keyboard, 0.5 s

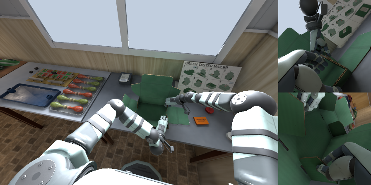R 220 633 409, 5 97 24, -98 0 21, 0, tips 14 38 103, 14 47 105, 6 38 52, -8 36 47. L 166 639 273, 22 82 53, -30 58 -76, 50, tips 13 -7 104, 18 -70 105, 3 -70 105, -10 -70 103. Base. Camera 696, 0 76 65, 100 0 0

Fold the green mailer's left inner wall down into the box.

L> d5 r28 w47 x11 thumb -1 -3 0
